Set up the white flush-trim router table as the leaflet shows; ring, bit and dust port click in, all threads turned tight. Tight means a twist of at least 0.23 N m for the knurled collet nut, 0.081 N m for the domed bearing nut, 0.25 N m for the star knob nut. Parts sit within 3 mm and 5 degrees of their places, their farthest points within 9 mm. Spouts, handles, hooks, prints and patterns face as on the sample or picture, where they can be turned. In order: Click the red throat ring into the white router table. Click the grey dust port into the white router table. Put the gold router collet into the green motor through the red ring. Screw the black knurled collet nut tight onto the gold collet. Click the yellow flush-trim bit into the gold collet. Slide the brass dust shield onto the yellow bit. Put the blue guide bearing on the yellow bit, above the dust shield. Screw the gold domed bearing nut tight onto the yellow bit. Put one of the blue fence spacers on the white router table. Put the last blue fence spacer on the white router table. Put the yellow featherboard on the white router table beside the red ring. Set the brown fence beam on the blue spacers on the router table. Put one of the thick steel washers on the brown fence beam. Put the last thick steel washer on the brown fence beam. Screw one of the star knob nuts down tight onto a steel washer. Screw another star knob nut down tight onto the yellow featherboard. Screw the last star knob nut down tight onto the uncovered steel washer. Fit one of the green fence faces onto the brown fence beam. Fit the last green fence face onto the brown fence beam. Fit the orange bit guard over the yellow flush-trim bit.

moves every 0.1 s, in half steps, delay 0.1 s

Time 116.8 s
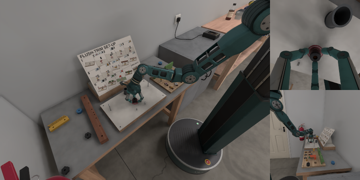C547 R489673392500600500584500554046t500469652i528516652m473516652e569617388

Ri499500500
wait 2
R500484500
R501466502t500502500i499499500m501499500
R505448514i497498500m502499500
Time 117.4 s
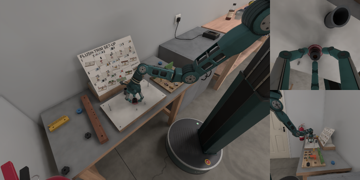C547 R489668392500600500584500554045t500470652i527515652m473516652e569617388

R511446529499498498500t500510497i488493496m512493496
R517474552t500501500i498499500m502499500
R522506568500496500500t500507498i492495497m508495497
R522522561500496500500t500496501i505503502m496502502
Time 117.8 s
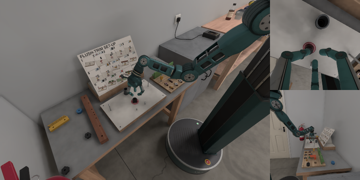C547 R493664403500600500583500556029t500476651i519511650m480511650e569617393

R514520544t500497501
R508512521502498499500
R502504506t500498501
hold
